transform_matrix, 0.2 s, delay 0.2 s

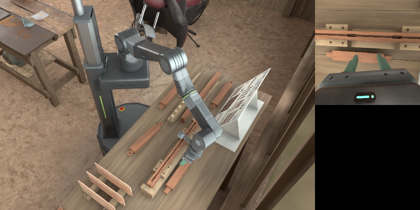R 335 -614 856, -29 12 -95, 49 87 -4, 58. Base. Camera 193 -1267 2072, 1 63 -77, 100 -4 -1
matrix: -0.822 0.489 -0.292 0.335 0.476 0.871 0.119 -0.614 0.313 -0.041 -0.949 0.856; gripper: 0.058
base: 0.000 0.000 0.000

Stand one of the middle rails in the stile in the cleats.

matrix: -0.636 0.737 -0.229 0.338 0.703 0.675 0.223 -0.612 0.319 -0.019 -0.948 0.856
